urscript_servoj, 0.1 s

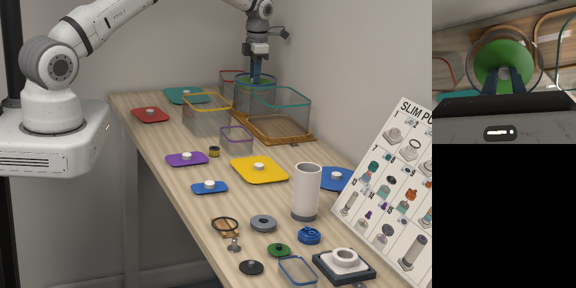R joints -43 57 58 0 65 28, 577 480 116, 0 0 -100, 26 -97 0, 25. Torso joints 564. Base. Camera 490 -1417 671, -1 92 -38, 100 3 4
servoj([-0.7487, 0.9895, 1.0198, -0.0010, 1.1350, 0.4852])
rq_move(198)
set_torso([0.564])
set_base([0.000, 0.000, 0.0000])

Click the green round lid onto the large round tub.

servoj([-0.7485, 0.9930, 1.0170, -0.0009, 1.1348, 0.4850])
rq_move(175)
set_base([0.000, 0.000, -0.0001])
